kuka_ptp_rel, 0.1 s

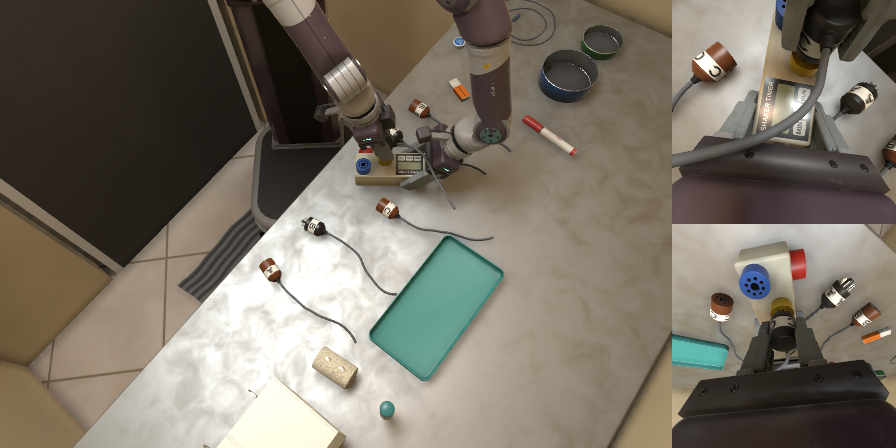R joints -52 62 47 32 26 26 -59, 358 262 95, 1 33 -94, -100 3 0, 31. L joints 40 80 30 51 -144 -54 -163, 371 311 24, -3 -65 -76, -100 5 0, 64. Torso joints 900. Camera 932 230 975, -42 -7 -91, 0 100 -8

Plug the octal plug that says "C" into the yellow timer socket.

R: PTP_REL {A1 0.02, A2 0.40, A3 -0.19, A4 -0.21, A5 0.01, A6 0.02, A7 -0.02}
R: GRIP(0.7)
L: GRIP(54.2)
